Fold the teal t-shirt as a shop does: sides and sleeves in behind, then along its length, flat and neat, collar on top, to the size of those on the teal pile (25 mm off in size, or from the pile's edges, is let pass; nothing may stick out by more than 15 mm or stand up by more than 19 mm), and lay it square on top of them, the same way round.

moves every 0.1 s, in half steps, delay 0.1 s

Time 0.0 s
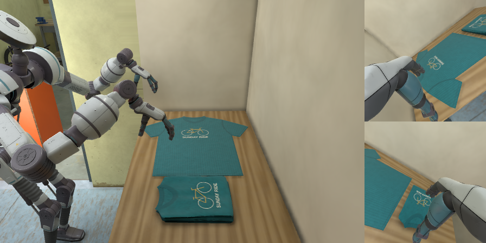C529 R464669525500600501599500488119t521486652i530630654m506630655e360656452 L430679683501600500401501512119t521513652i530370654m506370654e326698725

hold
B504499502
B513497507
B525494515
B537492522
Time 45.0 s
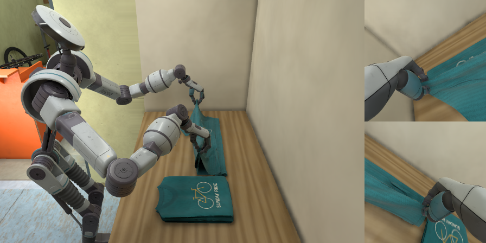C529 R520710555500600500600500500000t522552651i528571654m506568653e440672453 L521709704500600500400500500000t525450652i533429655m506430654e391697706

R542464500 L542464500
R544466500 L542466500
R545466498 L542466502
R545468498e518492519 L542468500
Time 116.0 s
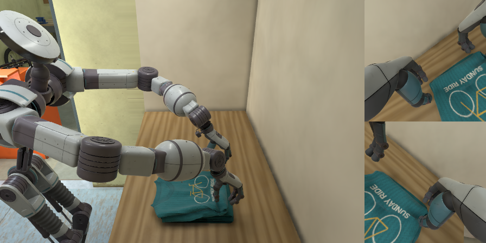C529 R541721475483598499598517514045t521525653i530590655m506591654e435621412 L535711533489599501401489510042t521473653i530411655m506411655e444638626

R492470504500500496500t500499500i500501500m500501500 L464478558500506494500t500501500i500499500m500499500
R490472502498500496500 L458482568498506496500t500504500i500496500m500496500e460484584
R490472502498500496500 L452482574498508496500t500501500i500499500m500499500e454484588
R488474502500500496500 L450482580498508494500t500504500i500496500m500496500e446488590
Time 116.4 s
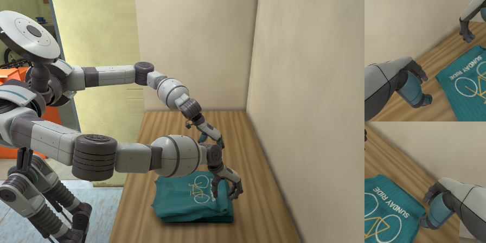C529 R539715476486599498598514513046t521525653i530591655m506592654e433617409 L526707547494600501401494515047t521476653i530408655m506408655e435635644

R486474502502500496500i500501500e488478486 L448488580498506494500t500501500i500499500m500499500e440492588
R484476502500500496500 L448492578498506496500t500505500i500496500m500496500e438494582
R482478502500500496500 L448496576500508496500t500501500i500500499m500499500e436496576
R478480504500500496500 L452500570500508498500t500504500i500497500m500496500e438496568
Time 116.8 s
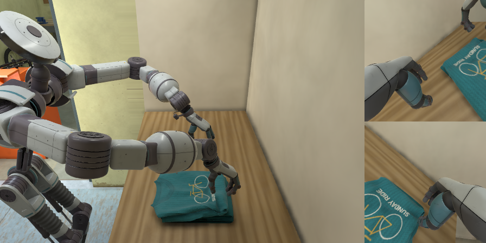C529 R535710476490599498599511513047t521525653i530592655m506592654e430613405 L515705565500600500402500520053t521479653i530405655m505405655e421634663

R476478504502500494500t500499500m500501500 L454500564500506500500t500501500i500499500m500499500e440494560
R474480502 L456504560500506500500t500505500i500496500m500496500e442494554
R474480502500498496500 L456506560500506502500t501501500i500499500m501500500
R472482506500498496500 L456508558500506502500t501504500i500496500m500496500
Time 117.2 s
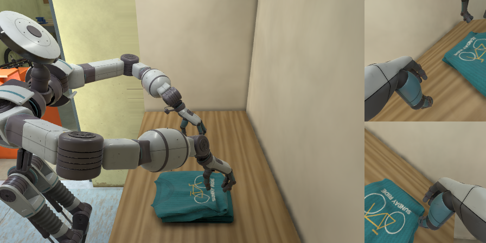C529 R530705477494600499599507514048t521524653i530592655m506593655e426610401 L505705578501600500403501525059t521482653i530402654m506402655e408633675

R472484506500500496500 L458510556500506502500t500501500i500499500m500499500
R472486506502500496500 L460510552500506502500t500504500i500496500m500496500
R472488504 L462512548500506500500t500501500i500499500m500499500
R472490502500500498500 L464512544500506500500t500504500i500496500m500497500
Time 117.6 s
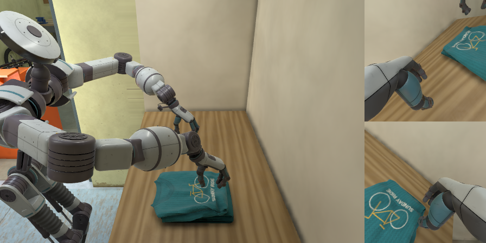C529 R524702478497600500599503514048t521524653i530592655m506593655e422609396 L496707590501600500404501529065t521484653i530399655m506399655e396633684

R474490504500500496500 L464514542t500501500i500499500m500499500
R476492504 L468514540500504502500t500503500i500497500m500497500e456494524
R478492504500500498500 L470514536500504502500t500501500i500499500m500499500e462492520
R480494504500500498500 L474512532500504500500t500503500i500498500m500498500e464494518
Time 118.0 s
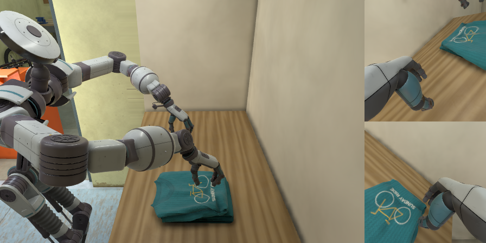C529 R519700479499600500599501514048t521524653i530592655m506593655e419608393 L489710598500600500405500532069t521486653i530397655m506397655e386632689

R482498502 L476514528500504500500t500502500
R490496502 L488506516
R496498500500500500500
R500502500
